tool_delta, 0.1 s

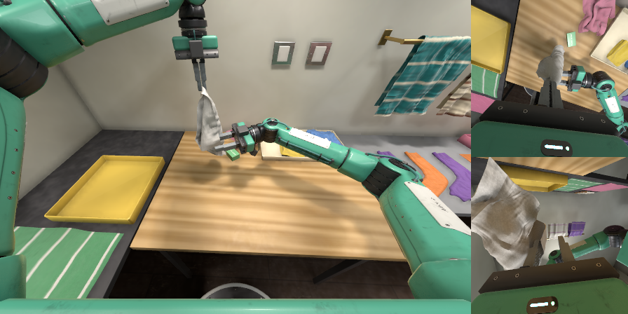R -66 344 432, -95 6 -31, 32 20 -93, 36. L -102 171 496, 2 100 -9, 98 0 19, 2. Base. Head 0 43. Camera 1334, 0 69 73, 100 0 0

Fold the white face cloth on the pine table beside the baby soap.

R500499500500500500491 L500500500500500500499 B500500500
